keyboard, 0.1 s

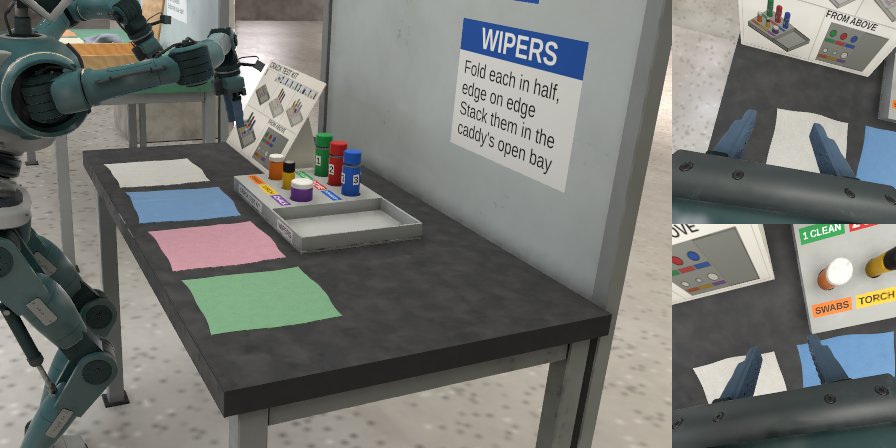R -239 463 2003, 16 98 8, 43 0 -90, 56. L -457 394 2199, 45 86 22, 43 1 -90, 66. Base. Camera 1500, 2 35 94, 100 -5 0

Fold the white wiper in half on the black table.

B -16 15 -0.1
